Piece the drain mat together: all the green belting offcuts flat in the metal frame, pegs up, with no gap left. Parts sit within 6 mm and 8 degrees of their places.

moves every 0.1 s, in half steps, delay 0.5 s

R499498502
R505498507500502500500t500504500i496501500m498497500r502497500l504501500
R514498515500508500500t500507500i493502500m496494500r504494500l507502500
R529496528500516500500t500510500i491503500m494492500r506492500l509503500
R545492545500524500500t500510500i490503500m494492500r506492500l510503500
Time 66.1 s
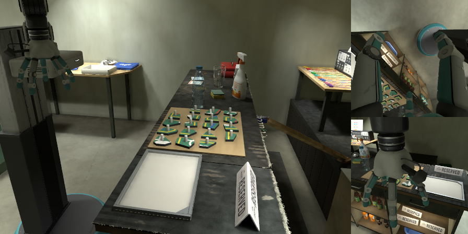C522 R388561475500600500512500599158t500410647i585472647m553573647r447573647l415472647e350441551

R558492559500530500500t500509500i490503500m494491500r506491500l510503500
R562492565500532500500t500506500i490504500m494491500r506491500l510504500
R565490565500534500500t500505500i490504500m494491500r506491500l510504500
R565492565501534498500t500505500i490504500m493491500r507491500l510504500
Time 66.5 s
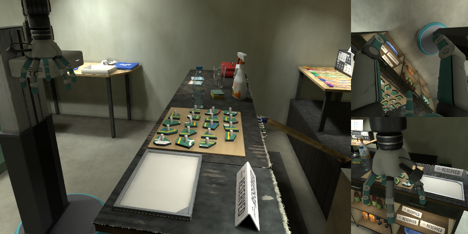C522 R391560478500600500518500598149t500417647i579474647m549567647r451567647l421474647e351441553

R565492565501534498500t500507500i490503500m493491500r507491500l510503500
R565490565501536498500t500508500i489503500m493491500r507491500l511503500
R565490565501536498500t500508500i489503500m493491500r507491500l511503500
R564492564501534498500t500508500i489503500m493491500r507491500l511503500
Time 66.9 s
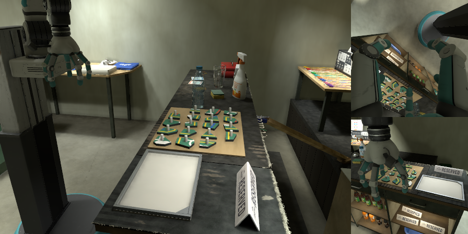C522 R405558492499600499540501591126t500427647i567479647m541556647r459556647l433479647e351440558

R564492564501534498500t500509500i489504500m493491500r507491500l511504500
R565492565501534498500t500509500i489504500m493490500r507490500l511504500
R565490565501536498500t500509500i489504500m493490500r507490500l511504500
R564492564500536500500t500509500i488504500m493490500r507490500l512504500
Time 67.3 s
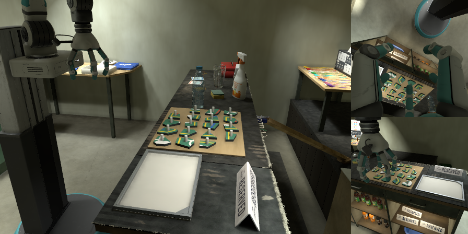C522 R419557506500600500563501578103t500436647i554482647m533546647r467546647l446482647e353440561

R564492564500534500500t500510500i488504500m493490500r507490500l512504500
R564492564501534498500t500511500i488504500m493490500r507490500l512504500
R562490560501534498500t500512499i489504499m493490499r507490499l511504499
R559490557501532498500t500512499i489504499m493490499r507490499l511504499
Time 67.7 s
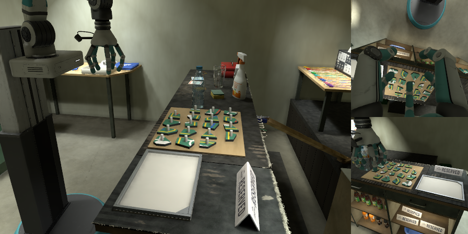C522 R432555519500600500579500562081t500445647i543486647m526537647r474537647l457486647e356440563

R547492547501526498500t500511500i494502500m496495500r504495500l506502500
R529494531501516498500t500511500i495501500m497496500r503496500l505501500
R512498516501508498500t500511500i496501500m498497500r502497500l504501500
Rt500506500i498500499m499498499r501498499l502500499
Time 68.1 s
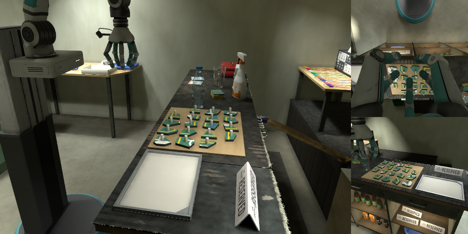C522 R448553534499600499593501536050t500459647i528491647m517524647r483524647l472491647e363442564

R498498499t500508496i486504493m492488493r508488493l514504493
Rt500501500i499500500m499499500r501499500l501500500
Rt500503500m501501501
Rt500507497i493503496m495494496r505494496l507503496
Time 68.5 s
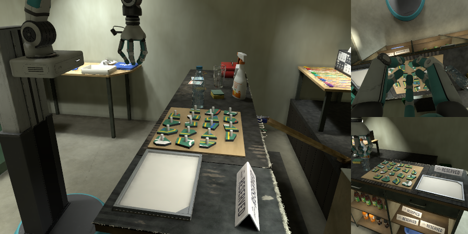C522 R455553542500600500597501524033t500471647i522493647m513518647r487518647l478493647e367443565

R496498499t500499501i503499501m502503501r498503501l497499501
R493496496t500499501i501500501m501502501r499502501l499500501
Rt500505498i493502496m496494496r504495496l507502496
Rt500500501i503499502m502503502r498503502l497499502
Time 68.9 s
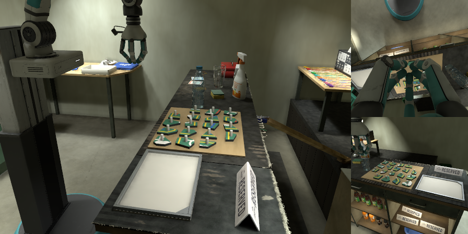C522 R455553542500600500597500523019t500478645i515495644m509512644r491512644l485495644e368443565

hold
hold
hold
B505498500
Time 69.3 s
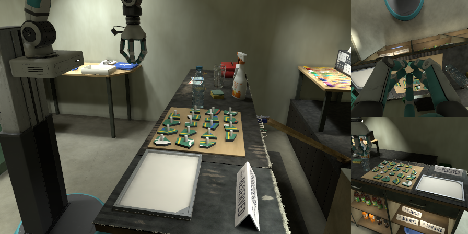C522 R455552542500600500597500523018t500481645i515495645m509513645r491513645l485495645e367443565

Rl499500500 B513494500
B522489500
B530486500
B537483499
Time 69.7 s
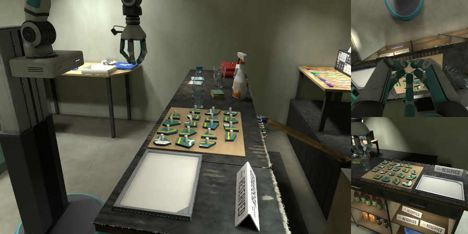C522 R455552542500600500597500523023t500480646i518494647m511516646r489516647l482494647e367443565

B542480499
B545478499
B547477500
B548477500
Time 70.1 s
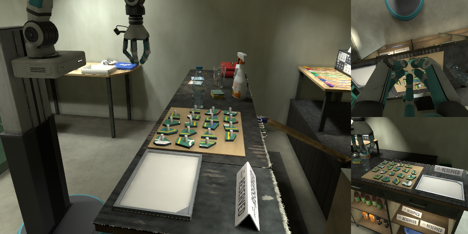C522 R462552537500600500597500523023t500480647i518494647m511516647r489516647l481494647e375443560

B548478500
B545479499
B541481499
B536483499
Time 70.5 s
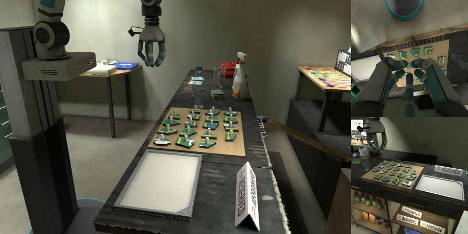C522 R481552525500600500597500523023t500480647i518494647m512516647r489516647l481494647e393443549

B529486500
R496498502 B521490500
B513494500
hold
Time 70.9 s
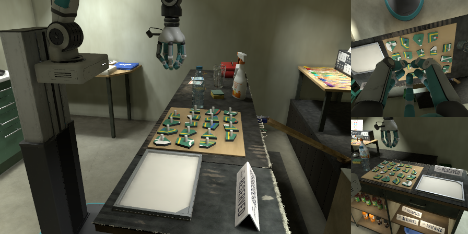C522 R500553513500600500597500523024t500480647i518494647m511516647r489516647l481494647e412443537

hold
R496500502 B500500500
R494510500500502500500
R493524499500506500500
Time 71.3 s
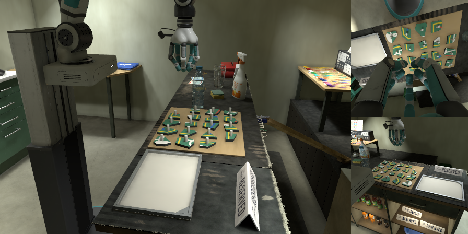C522 R508553508500600500597500523024t500480647i518494647m511516647r489516647l481494647e419443532

R483544501500512500500
R470562503500518500500
R462576504500522500500
R459586507500522500500
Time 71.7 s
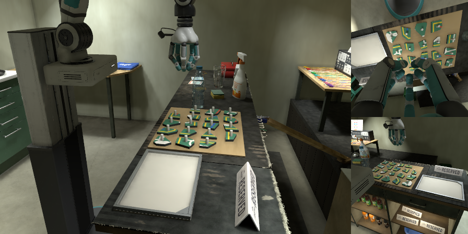C522 R508553508500600500598500522024t500480647i518494647m511516647r489516647l481494647e421443531

R461590506501522498500
R464590505501522498500
R464590505498522499500
R468590506498522499500
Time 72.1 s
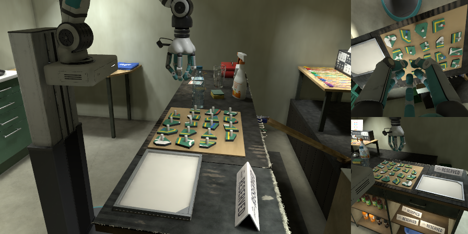C522 R503566509500600500599500510024t500480647i518494647m511516647r489516647l481494647e423444530

R475586505500522500500
R483576501500520500500
R489554501500514500500
R493532499500508500500
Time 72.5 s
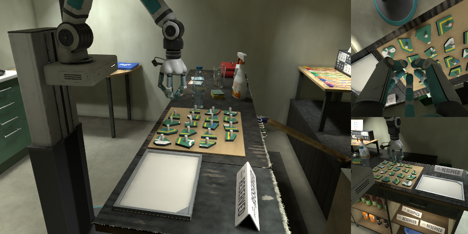C522 R496586510500600500600500493024t500480647i518494647m511516647r489516647l481494647e431447528

R496512499
hold
hold
hold
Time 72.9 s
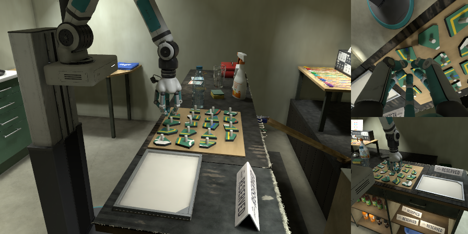C522 R492603511500600500598500479024t500480647i518494647m511516647r489516647l481494647e441453525

hold
R500498500
hold
hold
